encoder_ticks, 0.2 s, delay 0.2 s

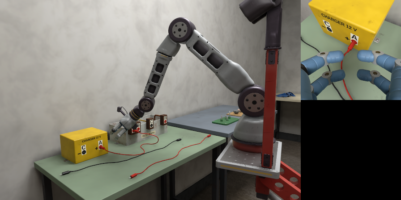R joints -8 40 118 -15 -24 98, 894 125 122, 69 21 -69, 30 -95 0, 20, tips 18 -18 130, 18 18 131, -18 18 130, -18 -18 131. Torso joints 485. Base. Camera 127 1049 481, 50 -85 -15, -86 -50 -3
1952,2498,3387,1873,1774,3160,20,18,-18,130,18,18,131,-18,18,130,-18,-18,131,485,0,0,2048

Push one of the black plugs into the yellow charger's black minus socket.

1893,2578,3247,1463,1775,3416,20,18,-18,130,18,18,131,-18,17,130,-18,-18,131,485,0,0,2048
